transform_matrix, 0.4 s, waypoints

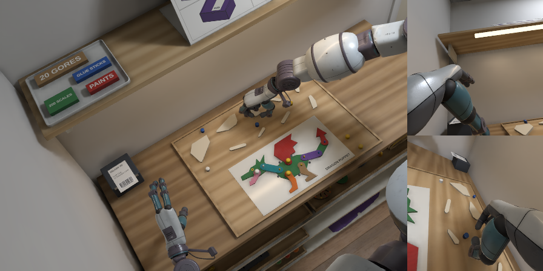R 752 -211 49, 1 1 -100, 77 64 1, 10, tips 24 36 133, 26 79 136, 9 54 92. L 661 269 171, 74 -54 -40, -52 -9 -85, 119, tips 22 14 152, 30 -130 154, 6 -130 154. Base. Camera 26 432 1402, 50 -27 -83, -65 -74 -16
right matrix: -0.640 0.768 0.006 0.752 0.768 0.640 0.007 -0.211 0.002 0.009 -1.000 0.049; gripper: 0.010; thumb: 0.024 0.036 0.133; index: 0.026 0.079 0.136; middle: 0.009 0.054 0.092
left matrix: -0.421 -0.524 0.741 0.661 -0.837 -0.092 -0.540 0.269 0.351 -0.847 -0.399 0.171; gripper: 0.119; thumb: 0.022 0.014 0.152; index: 0.030 -0.130 0.154; middle: 0.006 -0.130 0.154
base: 0.000 0.000 0.000

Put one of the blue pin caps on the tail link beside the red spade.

right matrix: -0.649 0.761 0.008 0.746 0.761 0.649 0.000 -0.203 -0.005 0.006 -1.000 0.045; index: 0.026 0.079 0.135
left matrix: -0.413 -0.527 0.743 0.660 -0.840 -0.095 -0.534 0.268 0.352 -0.845 -0.403 0.170
